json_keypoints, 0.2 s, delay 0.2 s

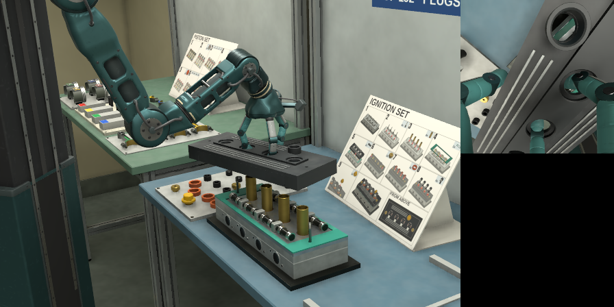R 375 317 186, -1 0 -100, -40 -91 0, 68, tips 0 -49 152, 33 19 152, -34 20 152. Base. Camera 910 -1139 715, -38 87 -33, 92 38 -6
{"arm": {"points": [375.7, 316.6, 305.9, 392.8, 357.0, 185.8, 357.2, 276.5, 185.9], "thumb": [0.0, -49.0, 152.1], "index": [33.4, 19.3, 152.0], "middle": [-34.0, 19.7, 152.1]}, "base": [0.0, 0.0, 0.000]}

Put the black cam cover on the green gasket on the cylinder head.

{"arm": {"points": [405.1, 279.2, 304.6, 422.9, 310.6, 184.5, 386.0, 247.8, 184.7], "thumb": [0.0, -34.9, 149.6], "index": [25.3, 6.2, 148.0], "middle": [-25.8, 6.5, 148.1]}}
